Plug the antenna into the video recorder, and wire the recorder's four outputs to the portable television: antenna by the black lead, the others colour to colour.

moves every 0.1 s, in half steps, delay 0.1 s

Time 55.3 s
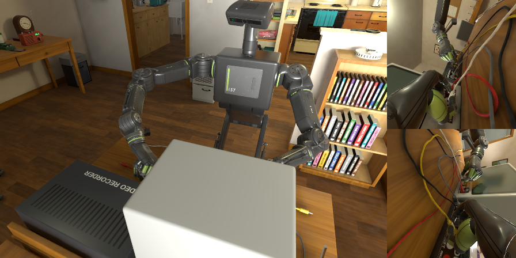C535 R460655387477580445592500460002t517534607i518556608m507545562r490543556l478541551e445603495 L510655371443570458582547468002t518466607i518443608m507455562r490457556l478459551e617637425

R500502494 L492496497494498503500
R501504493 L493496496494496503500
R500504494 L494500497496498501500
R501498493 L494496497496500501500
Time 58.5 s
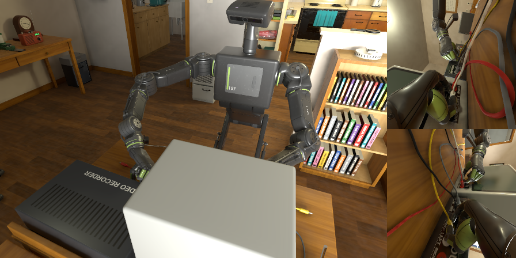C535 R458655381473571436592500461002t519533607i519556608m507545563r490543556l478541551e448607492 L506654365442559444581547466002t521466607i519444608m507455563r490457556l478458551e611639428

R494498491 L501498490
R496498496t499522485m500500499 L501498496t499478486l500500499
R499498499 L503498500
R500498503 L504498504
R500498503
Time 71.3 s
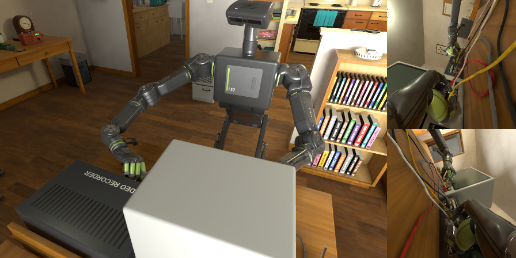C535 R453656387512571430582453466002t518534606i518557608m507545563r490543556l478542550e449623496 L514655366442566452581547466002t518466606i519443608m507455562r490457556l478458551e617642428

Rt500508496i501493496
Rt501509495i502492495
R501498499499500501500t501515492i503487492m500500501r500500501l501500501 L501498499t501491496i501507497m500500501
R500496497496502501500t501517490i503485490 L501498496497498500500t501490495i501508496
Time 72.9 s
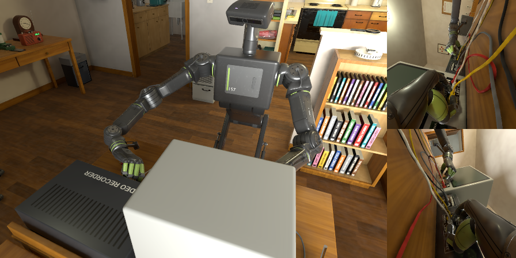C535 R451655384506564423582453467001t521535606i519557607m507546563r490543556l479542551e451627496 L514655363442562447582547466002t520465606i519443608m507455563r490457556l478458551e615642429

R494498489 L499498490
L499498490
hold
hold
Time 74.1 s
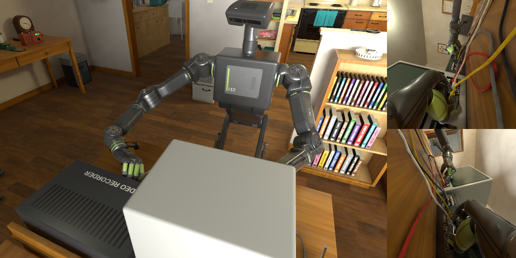C535 R451655385505564423581453466001t518535606i519557609m507546563r490543556l478542551e449628499 L514655363442562447582547466001t520465607i519443608m507455562r490457556l478458551e616642429

Rt499509495i502490493m500500499 Lt498489493i502511494m500500499r500499499
Rt500511494i503488492 Lt499490494i502510494r500500499
Rt501513492i503486490m500500501 Lt499490494
Rt501515490i502484489 L501494504t500489493i501511493m500500501
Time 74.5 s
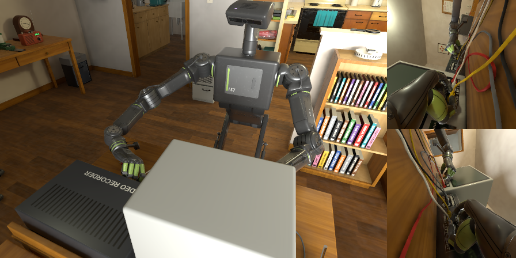C535 R451655385505564423581453466001t517535606i521557608m507546562r489544555l478542550e449628499 L514655364442562447582547466001t518465606i519443609m507455561r490457555l478458550e616643429

Rt502517489i501483488 L501494504t500489494i501510494
Rt502514492i502487491 Lt500487493i501512493
R501496501t502510495i502490494m500500499 Lt500485491i501514491
Lt501483490i503516489
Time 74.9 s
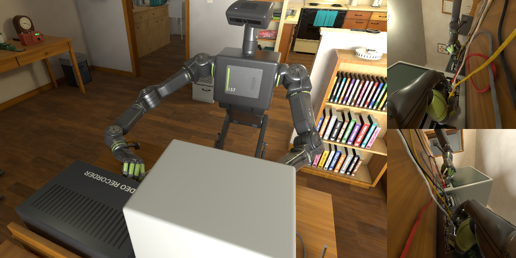C535 R451655385505564423581453466002t516535606i518557608m507546562r489544555l478542550e449628499 L514655364442562447582547466001t517465607i519443609m507455562r490457555l478458550e616643429

Rt501505497i501495497m499500500 Lt501491495i501508495
Rt499500500i499500500m500500501 Lt500501500i499500500
Rt499498500i499502500 Lt500502500i499498500
Rt499496500i499505500 Lt500505501i499495500
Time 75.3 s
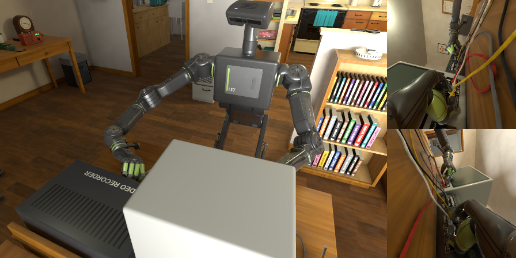C535 R451655385505564423581453466003t516534606i518558608m507546562r489544555l478542550e450628499 L514655364442562447582547466003t517467607i518442609m507455562r490457555l478458550e616642429

Rt500496500
Rt500499500i499504500m500499503r500499502l500499501 Lt500502500i500497500
Rt501501500m500499506r501497504l501498505 Lt500499499i500498499m500501505r500502504l500501504
Ri500501500r500499504l500498504 Lm500502507l500501503
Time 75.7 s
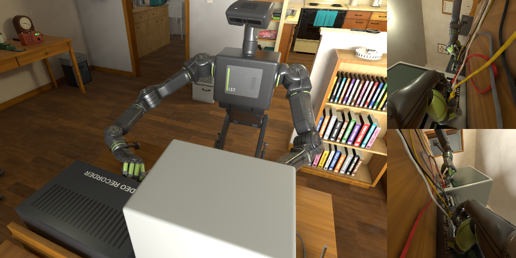C535 R451655385505564423581453466008t516531606i518563608m507545566r490542557l478541552e450628499 L514655364442562447582547466008t517470607i518438609m507455564r490458556l478459551e616642429

R501492507t501500500m499500506r500499507l501499506 L506496503m500502507r500502507l501502505
R500482517m499499505r500499505 L510490507m499500506r500501504l501501502
R499476527504504501500m500499505r500499505l501499504 L520482514501496499500m499500505l501502503e530490493
R498476530510510501500m500500502r500500502l500500502 L531472523501492496500r500500502l501501503
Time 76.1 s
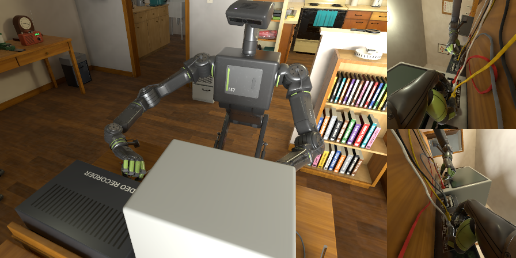C535 R450653388504565424581453465007t517531606i518563608m506543573r490540564l479539558e447627503 L516653365443563447582546467007t517469606i518437608m506457573r490460562l479461556e620642428

R497476531514516500500m500500502r500500502l500500501 L540470526501488493500r500500502
R494478531518522501500m500500501 L542476520501482490500r500500502
R490482532520526500500 L544482513503480489500t501502500i500498500r500500502l500500501
R487484532521526499500 L547486507506480489500
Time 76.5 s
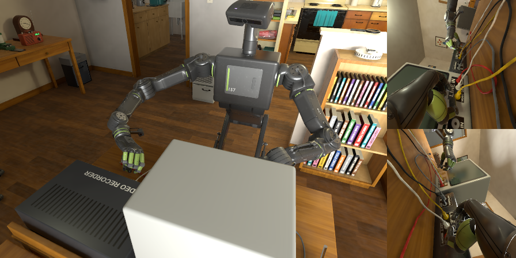C535 R448649395492574433574460447007t517531606i518563608m506543574r490540566l479539559e440619513 L525648369455567441589540478008t517470606i518436608m506457574r490460565l479461559e632637427

R484486532521528499500e479438530 L548490503504478487500l500499501
R483490531517530500500 L548494500503478489500
R482492532514530503500t501498500i500502499 L550494499503478489500
R482494532513532507500 L550494499504480487500
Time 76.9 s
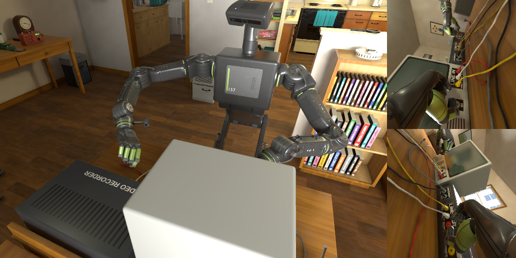C535 R443648402478582447561469427008t517531606i518564608m506543574r490540566l479539559e436606520 L536647369472572437594532495010t518471606i518435608m506457574r490460566l479461559e638637429

R483496531511532509500t500498500 L550496499504480487500
R484496530508530509500 L550496499503478489500
R482498530508532511500 L551498497501478487500
R482498530508532514500 L550498499503478486500
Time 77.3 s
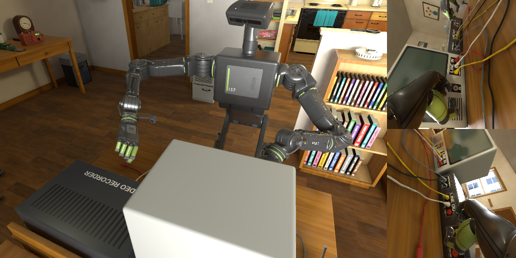C535 R438648410461583461544480412010t517529606i518565607m506543574r490540566l479539559e435601524 L548647368489575435597523511010t518471606i518435608m506457574r490460566l479461559e643636430

R480498528508532514500 L550500499504478487500
R480500528510532513500 L550500499503480489500
R483506525510530513500 L548502500503480489500
R487516524510530513500 L550502499503478486500
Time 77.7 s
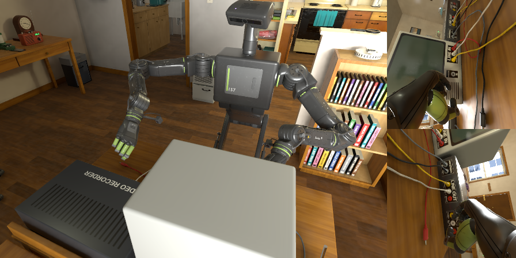C535 R433648416445580478523489403010t517529606i518565607m506543574r490540566l479539559e435602524 L559647368507577437595514527010t518471606i518435608m506457574r490460566l479461559e646635431

R489520520511528511500e504502476 L547508499503478486500
R493520513510526510500e506500469 L541516499504478487500
R497520506508522506500 L533526499503480489500
R500518503507516504500 L520530500501482490500
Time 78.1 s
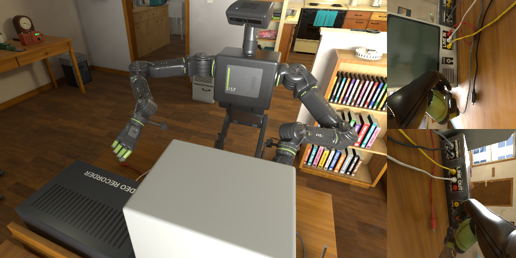C535 R431653420437577495504497400010t517529606i518565607m506543574r490540566l479539559e436603518 L569651367524577441591504542010t518471606i518435608m506457574r490460566l479461559e647635431

R501512501506510503500 L510526501501488493500
R501512501 L503522503501494496500
R501508501500502500500 L501514501
R501504501
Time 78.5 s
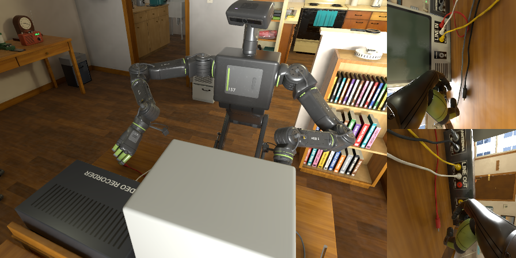C535 R431656420436577500499500400010t517529606i518565607m506543574r490540566l479539559e437604516 L570656367531577443588500548010t518471606i518435608m506457574r490460566l479461559e645637432

L501500501
hold
hold
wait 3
L501498499
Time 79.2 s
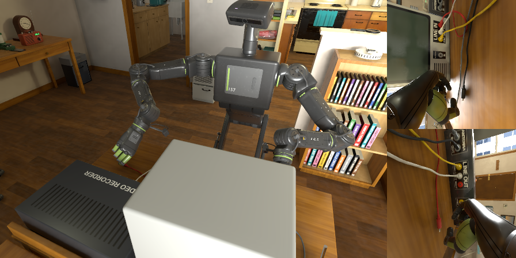C535 R431656420436577500499500400010t517529606i518565607m506543574r490540566l479539559e437604516 L570657367531577443588500548010t518471606i518435608m506457574r490460566l479461559e645637432

hold
hold
hold
R503502503 L500508503500492500500
R504508501 L497518503500484500500
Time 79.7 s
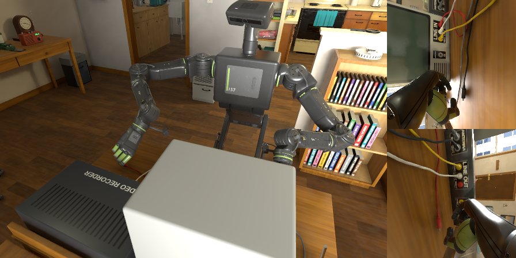C535 R431656420436577500499499400010t517529606i518565607m506543574r490540566l479539559e437604516 L570657367531576444587500548010t518471606i518435608m506457574r490460566l479461559e644637432

R503514500501502501500 L496524501500482500500
R503516500 L499524501500484500500
R503514500 L499520501500490500500
R501514501 L500514503
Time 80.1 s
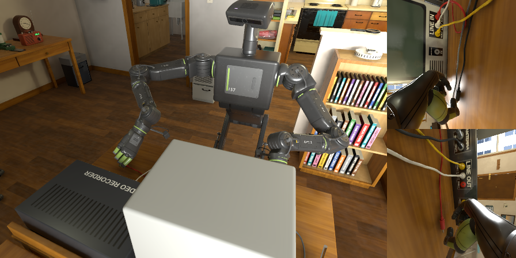C535 R431660420435576501498500400010t517529606i518565607m506543574r490540566l479539559e438606515 L569662367538577448581500559010t518471606i518435608m506457574r490460566l479461559e640641432

R503514503 L504508507
R501514501 L507504510
R501512501 L508500511
R501512501 L507500510e508496500
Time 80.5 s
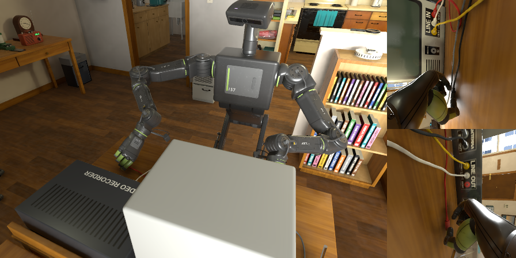C535 R431664420435576501498500400010t517529606i518565607m506543574r490540566l479539559e438607514 L570664369538577448580500559010t518471606i518435608m506457574r490460566l479461559e641642433

R503508500 L504504507
R503504500 L503508503
R501500501
R501500501 L501504501
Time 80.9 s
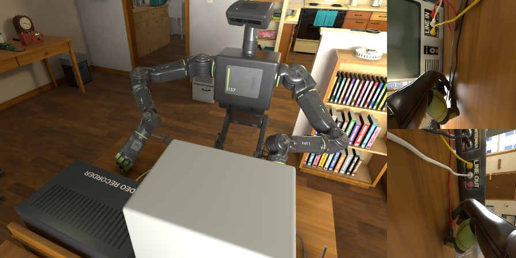C535 R431666420435576501498500400010t517529606i518565607m506543574r490540566l479539559e438608514 L571665370538576448580500559010t518471606i518435608m506457574r490460566l479461559e642641434

hold
Lt500500501
hold
Ri500500501 Li499500500
Ri499500501 Lt500501501
Rt501500501
Rt501505500i501495500 Lt500496500i500505500
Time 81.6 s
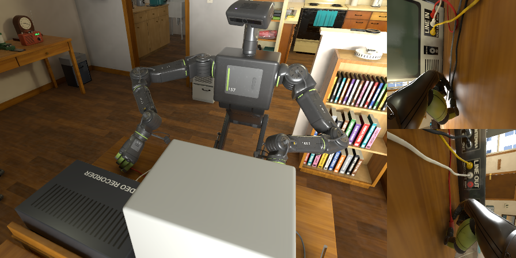C535 R431666420436576501498500400010t517529606i517565608m506543574r490540566l479539559e438608514 L571665370538577448580500559010t517471606i517435608m506457574r490460566l479461559e642641434

L503502500
Ri501495500 L503500500t501496500i501505500
Rt500502500i500495500 Li501505500
Ri500495500 Li501505500
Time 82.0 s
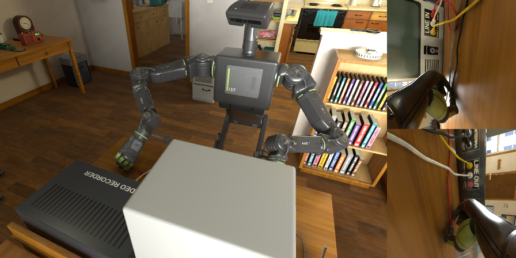C535 R431665420436576501498500400003t517533606i518560608m506543574r490540566l479539559e438608514 L571665369538577448580500559003t517467606i518439608m506457574r490460566l479461559e642641433

Rt500499499i500498499 Lt500498500i500505500
R500500503t501504497i501495497m500500497r500500497l500500498 Lt500500499i500502499
R500498503t502509495i502492495l501500497 L503500503t501495497i501505497m500500498r500500498l500500498
R501494501t501509496m500500497r500500497 L501496501t501491494i502509494m500500497r500500497
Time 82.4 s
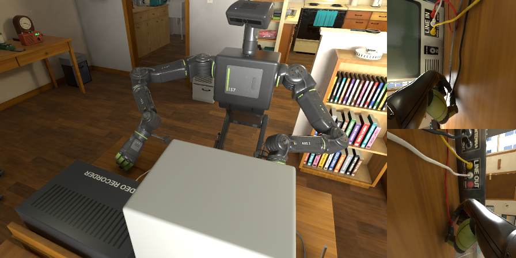C535 R431666420436576501498500400002t518534605i519558607m506543572r490540564l479539558e438608514 L571665369538577448580500559002t517466606i519442607m506457573r490460565l479461559e642641433

R506484500t501507497i501494497m500500497r500500497l501501498 L499486504t501493496i501507496m500500497r500500497l501500497
R508474497499498499500t500503498i500497499m500500497r500500497l501500498 L494476506500502500500t501495498i501505498m500500497r500500497
R511464494497492497500t500502498i500499499m500500497r500500497l500500498 L490466507500508500500i501504499m500500497r500500497l501499498
R514462494494486497500m500500497r500500497l500500498 L487460510500516500500m500500497r500500497l500500498
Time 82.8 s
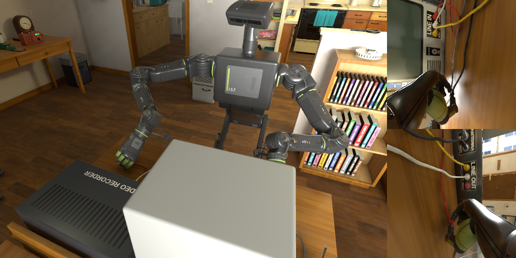C535 R433661419436577499501499400001t518534606i519558607m506543568r490540561l479540555e438607515 L569661370537577447582500557001t518466606i519443607m506457569r490460561l479460556e642640432

R514466494494484497500t500504498i500495499m500500497l500500498e494484517 L487464510500518500500t500495498m500500497r500500497l500500498
R511474494496486496500m500500497r500501497l500501498e496484513 L489474508499516501500i500505498m501500497l500500498
R508486497497492497500 L493486504m501500497r500499497l500499498
R504494499i501495498m500501498l500501499 L500496500500502500500
